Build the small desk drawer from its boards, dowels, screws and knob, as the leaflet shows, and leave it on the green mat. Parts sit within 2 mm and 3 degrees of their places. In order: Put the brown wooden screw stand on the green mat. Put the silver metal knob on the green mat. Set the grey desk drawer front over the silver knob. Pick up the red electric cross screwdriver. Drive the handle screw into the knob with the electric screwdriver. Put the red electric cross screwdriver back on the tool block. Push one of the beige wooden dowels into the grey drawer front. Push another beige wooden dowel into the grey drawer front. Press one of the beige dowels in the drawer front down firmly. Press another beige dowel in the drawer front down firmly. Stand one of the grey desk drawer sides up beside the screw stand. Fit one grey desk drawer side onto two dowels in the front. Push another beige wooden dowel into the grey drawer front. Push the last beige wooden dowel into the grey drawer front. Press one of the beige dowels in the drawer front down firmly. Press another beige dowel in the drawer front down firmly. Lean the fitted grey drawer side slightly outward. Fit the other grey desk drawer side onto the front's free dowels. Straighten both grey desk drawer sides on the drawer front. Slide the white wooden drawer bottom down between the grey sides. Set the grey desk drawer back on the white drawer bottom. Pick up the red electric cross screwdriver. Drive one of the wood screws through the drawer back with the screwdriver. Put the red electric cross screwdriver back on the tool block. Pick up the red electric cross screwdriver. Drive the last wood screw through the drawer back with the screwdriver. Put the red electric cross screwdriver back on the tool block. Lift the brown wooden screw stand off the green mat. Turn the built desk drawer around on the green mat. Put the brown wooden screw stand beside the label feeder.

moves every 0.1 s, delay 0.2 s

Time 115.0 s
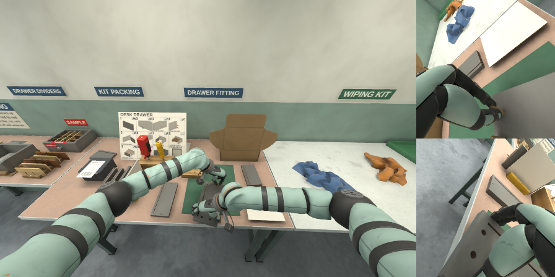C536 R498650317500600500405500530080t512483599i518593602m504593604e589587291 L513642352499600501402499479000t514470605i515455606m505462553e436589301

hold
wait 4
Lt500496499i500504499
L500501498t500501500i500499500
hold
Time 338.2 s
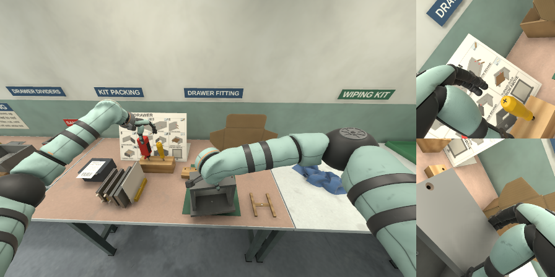C536 R508611335521598501491501600074t510496605i518583606m504584605e573549305 L431594383506600504464506407070t513502605i518419605m504420605e396569293

L479505514498484503500
L483504511499486502500
L488502508499490502500
L494501504
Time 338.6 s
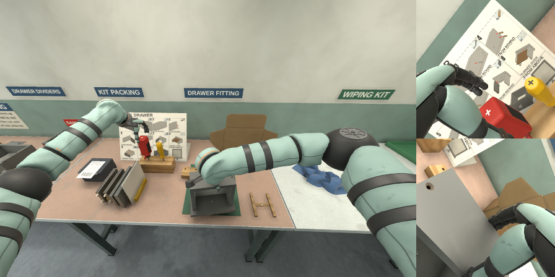C536 R508611335521598501491501600074t510496605i518583606m504584605e573549305 L421597389502600501488501401070t513502605i518419605m504420605e399567296

L500499501500499501500
hold
hold
hold
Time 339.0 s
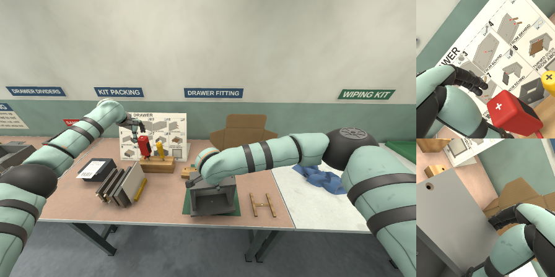C536 R508611335521598501491501600074t510496605i518583606m504584605e573549304 L417598391500600500497500400070t513502605i518419605m504420605e401566297

hold
L501499500
L501499501
hold
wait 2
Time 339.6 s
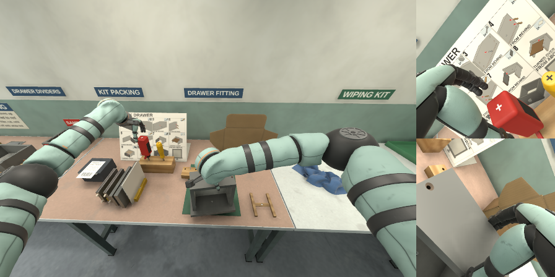C536 R508611335521598501491501600074t510496605i518583606m504584605e573549305 L417598391500600500497500400070t513502605i518419605m504420605e401566297

L502506500500503500500
L503514500500506500500
L503524500500507500500
L502530500500506500500
L502525500500504500500
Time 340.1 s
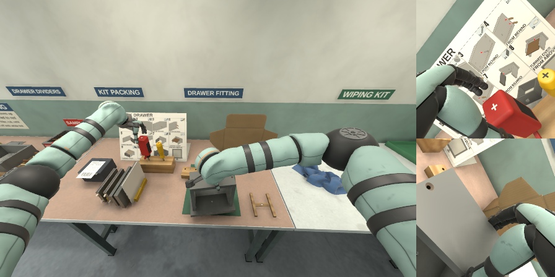C536 R508611335521598501491501600074t510496605i518583606m504584605e573549305 L417601392500600500492500400070t513502605i518419605m504420605e401568297

L501515500
L501506500
hold
hold
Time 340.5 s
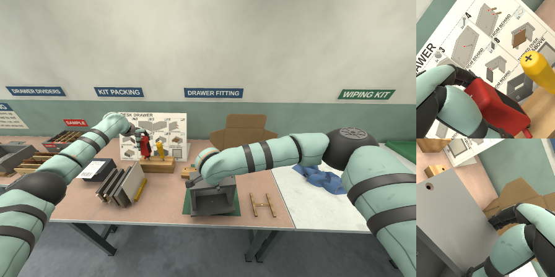C536 R508610335521598501491501600074t510496605i518583606m504584605e573548304 L418612392500600500486500401070t513502605i518419605m504420605e403573297

hold
Lt500497500i500505500m500505500
hold
Lt500497500i500505500m500505500
Lt500497500i500505500m500505500
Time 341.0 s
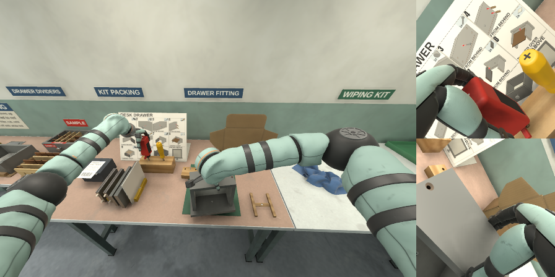C536 R508611335521598501491501600074t510496605i518583606m504584605e573549304 L418613392500600500486500401066t513500605i518422605m504422605e403573297

Li500505500m500505500
Lt500497500i500505500m500505500
Li500505500m500505500
Lt500497500i500505500m500505500
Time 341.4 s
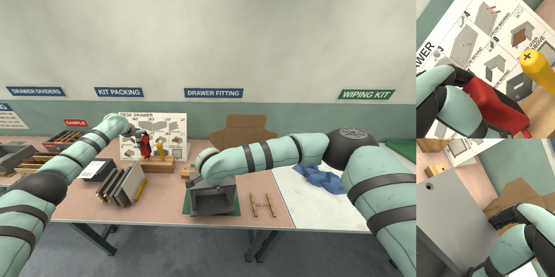C536 R508611335521598501491501600074t510496605i518583606m504584605e573549305 L418613392500600500486500401057t513497605i518428605m504428605e403573297

Lt500497500i500505500m500505500
Li500505500m500505500
Lt500497500i500505500m500505500
Lt500497500i500505500m500505500
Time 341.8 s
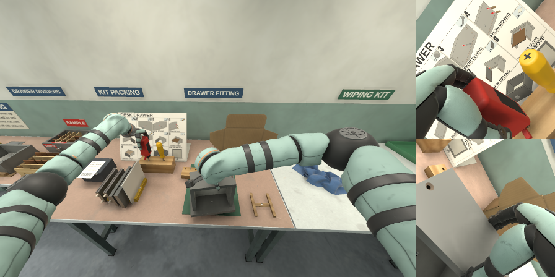C536 R508611335521598501491501600074t510496605i518583606m504584605e573549304 L418613392500600500486500401047t513494605i517434605m504434606e403573297

Lt500496500i500505500m500499500
Li500501500m500498500
Lt500496500
Lt501484498i500512497m500508498
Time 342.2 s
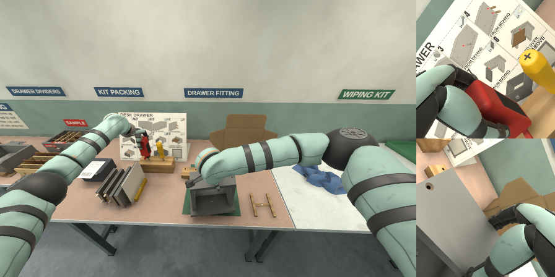C536 R508611335521598501491501600074t510496605i518583606m504584605e573549304 L418613392500600500486500401041t513491605i518438606m504437606e403573297

Lt502467491i499524492m500514496
Lt505455481i499532486m500518493
Lm500516494
Lt505455480i499533486m500518494
hold
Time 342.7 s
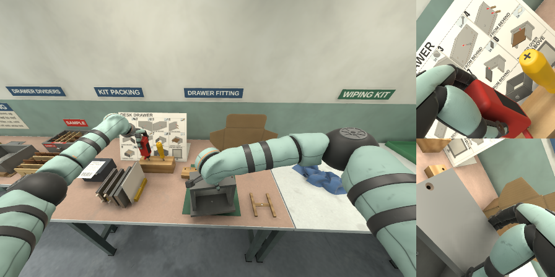C536 R508611335521598501491501600074t510496605i518583606m504584605e573549304 L418613392500600500486500401036t513487605i518440605m503439605e403573297

hold
hold
L501487499
L502474499
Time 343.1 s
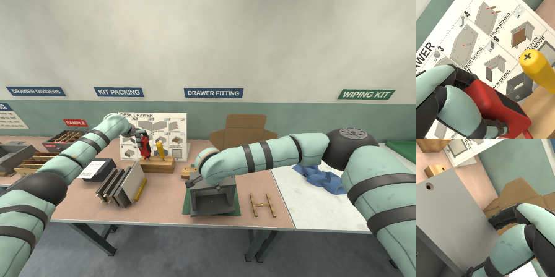C536 R508611335521598501491501600074t510496605i518583606m504584605e573549304 L418613392500600500486500401035t513488605i519440605m503440605e403573297

R502507498 L504461497
L507452494
L513453487
L521459481
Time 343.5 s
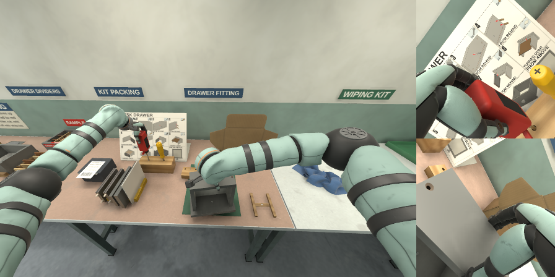C536 R508610335521598501491501600074t509496605i518583606m504584605e573548304 L419601391500600500486500401035t513488605i519441605m503440605e402569297

L529466479500500499500
L537474479
L543485484499500499500
L548492489
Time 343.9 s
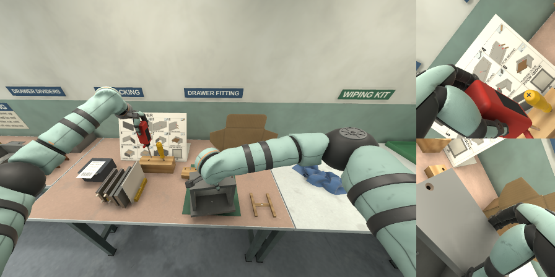C536 R508611335522598501491501600074t509496605i518583606m504584605e573548304 L428585383500600501486501401035t513488605i519441605m503440605e398563295

L551496491
L550498493t505453479m501517493
L549502495500500499500
L547508498
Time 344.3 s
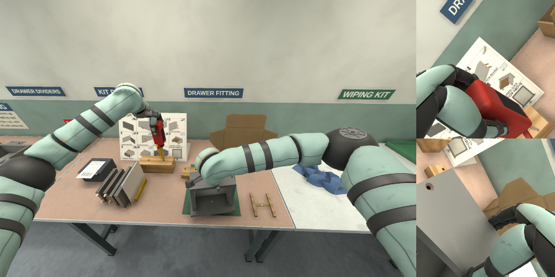C536 R508611335521598501491501600074t509496605i518583606m504584605e573548304 L449582378501600500486500401035t513488605i519441605m503440605e402562298

L542518505
L537525510500500499500
L530528512
L522527511500501499500
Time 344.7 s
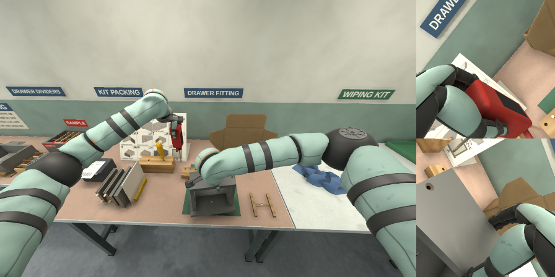C536 R508611335521598501491501600074t509496605i518583606m504584605e573549305 L468589379502600500486500401035t513488605i519441605m503440605e412563304

L513523506
L505517502
L501509500
hold
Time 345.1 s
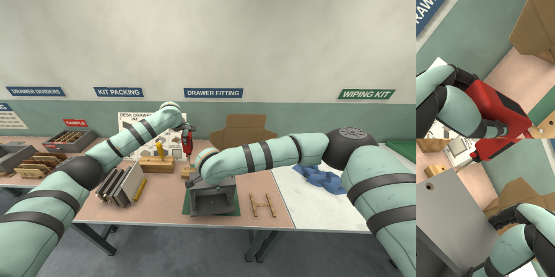C536 R507611335521598501491501600074t509496605i518583606m504584605e573548304 L476600382503600500486500401035t513488605i519441605m503440605e422569306

hold
hold
hold
hold
L499498499
